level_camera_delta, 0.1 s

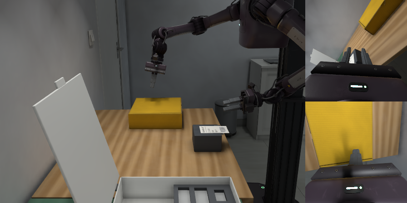R -15 384 1551, -22 94 -25, -98 -21 7, 0. L 319 420 1265, -98 18 0, 16 87 46, 32. Base. Camera 554, -1 29 96, 100 3 0

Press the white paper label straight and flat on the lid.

R500500500 L508508475487503503499 B500500500
